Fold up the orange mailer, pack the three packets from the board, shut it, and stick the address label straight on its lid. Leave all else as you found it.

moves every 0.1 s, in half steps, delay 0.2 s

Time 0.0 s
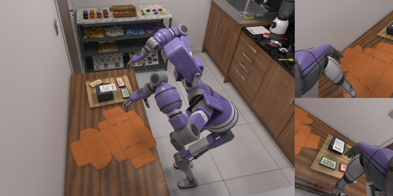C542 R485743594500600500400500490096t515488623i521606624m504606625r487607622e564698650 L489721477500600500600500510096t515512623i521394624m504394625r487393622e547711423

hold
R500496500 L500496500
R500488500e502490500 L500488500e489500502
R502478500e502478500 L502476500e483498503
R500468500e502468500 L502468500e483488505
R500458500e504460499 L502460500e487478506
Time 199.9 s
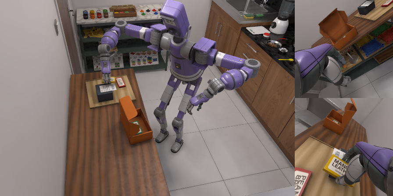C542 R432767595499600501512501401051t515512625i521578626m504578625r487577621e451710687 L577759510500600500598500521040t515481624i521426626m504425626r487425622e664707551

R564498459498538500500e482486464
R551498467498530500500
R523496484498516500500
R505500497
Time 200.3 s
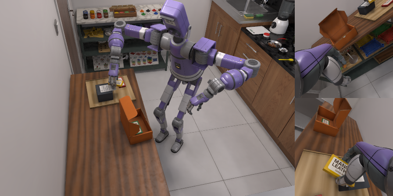C542 R448767585500600500481500402051t515512625i521578626m504578625r487577621e449708683 L577759510500600500598500521040t515481624i521426626m504425626r487425622e664707551

hold
hold
B500501499
B501505495
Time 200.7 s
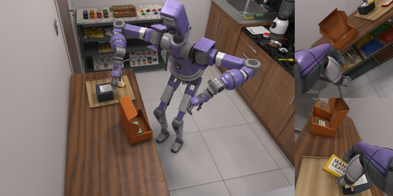C542 R451766583500600500474500403051t515512625i521578626m504578625r487577621e448707680 L577759510500600500598500521040t515481624i521426626m504425626r487425622e664707551

B503511490
B505516484
B506521479
B507526475
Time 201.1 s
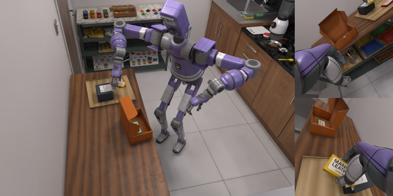C542 R451766583500600499473499404051t515512625i521578626m504578625r487577621e450707681 L576759509500600500598500520040t515481624i521426626m504425626r487425622e664707548

B508530472
B510533468
B511535465
B511536464
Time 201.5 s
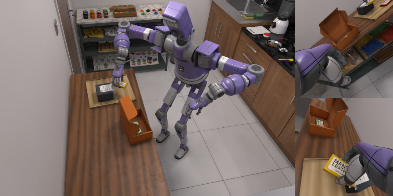C542 R454766583500600499466499406051t515512625i521578626m504578625r487577621e460707680 L574759500500600500599500513040t515481624i521426626m504425626r487425622e664707533

B510537464
B511538463
B511536464
B510534466
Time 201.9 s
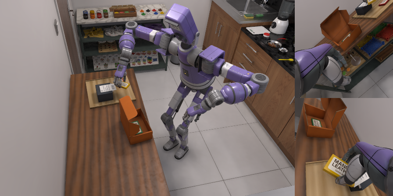C542 R458766582500600500456500410051t515512625i521578626m504578625r487577621e474707678 L568759487500600500600500502040t515481624i521426626m504425626r487425622e662707510

B509531469
B508529472
B507524477
B505520481
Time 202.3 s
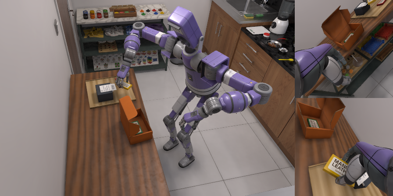C542 R462766580500600500447500415051t515512625i521578626m504578625r487577621e488707675 L562759475500600500600500492040t515481624i521426626m504425626r487425622e657707489

B504514485
B502509491
hold
hold
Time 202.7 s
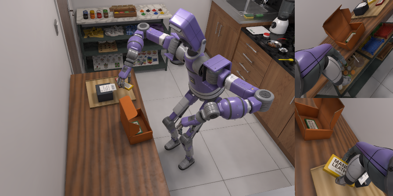C542 R465766579500600500443500418051t515512625i521578626m504578625r487577621e496707672 L558759468500600500599500486040t515481624i521426626m504425626r487425622e654707477

hold
Rt499514498i501493499m500497500r500498500
hold
hold
